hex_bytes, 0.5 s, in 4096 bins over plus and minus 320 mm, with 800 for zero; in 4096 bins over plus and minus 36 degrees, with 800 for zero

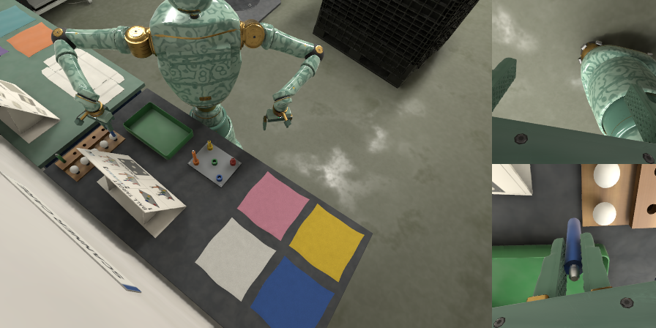R -604 1059 749, 0 100 1, -91 0 41, 15. L 199 1127 829, 0 100 0, -99 0 -16, 110. Base. Camera 1227, 3 88 47, 100 -4 0

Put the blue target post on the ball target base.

7585727F77E37FD61DFFF800800800800800800000800800800
